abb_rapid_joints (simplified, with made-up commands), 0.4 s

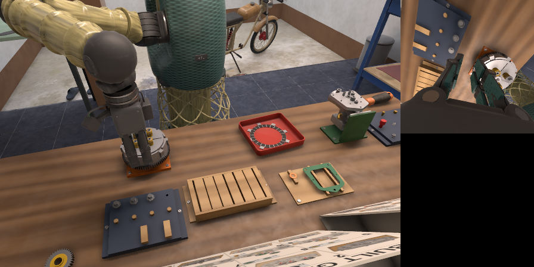R joints 125 45 59 84 -65 -88 -63, 823 -339 122, -1 1 -100, -100 -9 1, 28. Torso joints 457. Base. Camera 1266 -307 529, -73 19 -65, 29 96 -4
MoveAbsJ [124.6,45.0,58.7,84.4,-65.3,-87.8,-62.9], v10, fine, tool0;
g_MoveTo 28.0;
Set_torso [456.6];
Set_base [0.0,0.0,0.0];

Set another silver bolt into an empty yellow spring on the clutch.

MoveAbsJ [119.6,43.0,63.9,78.7,-68.2,-89.8,-110.8], v100, fine, tool0;
